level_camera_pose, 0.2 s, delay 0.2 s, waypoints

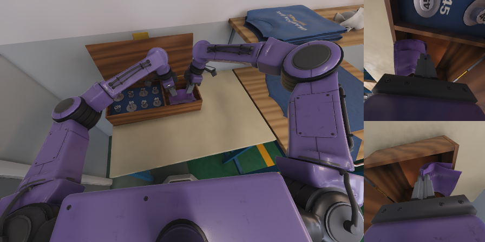R 36 498 479, -24 97 -6, 22 0 -98, 4. L -43 498 461, 24 97 5, -22 0 98, 3. Base. Head -6 60. Camera 608, 0 87 50, 100 0 0
R509625370476597494522500402004 L489625365524597505478500598003 B500500500 E500500

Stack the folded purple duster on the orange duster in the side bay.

R508631375476597494523499403006 L488631371524597505477500597000
